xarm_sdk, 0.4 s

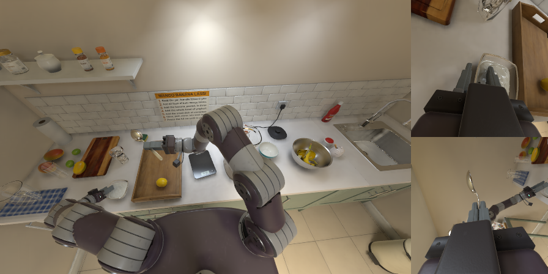R 400 214 1383, 2 100 7, 25 6 -97, 6. L 402 590 965, 74 -19 -65, 0 -96 27, 36. Base. Head -6 49. Camera 20 -3 1861, 65 -6 -76, -10 -100 0
right.set_servo_cartesian([400.3, 213.8, 1382.6, -85.7, -14.6, -2.4])
right.set_gripper_position(54)
left.set_servo_cartesian([402.4, 590.0, 965.2, 157.1, -45.3, 16.6])
left.set_gripper_position(322)
base.move(0.0, 0.0, 0.0)
head.move(-5.5, 49.4)

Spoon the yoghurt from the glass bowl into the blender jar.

right.set_servo_cartesian([400.6, 214.0, 1382.6, -85.7, -14.6, -2.4])
right.set_gripper_position(0)
left.set_servo_cartesian([403.6, 589.3, 959.9, 157.3, -45.3, 16.6])
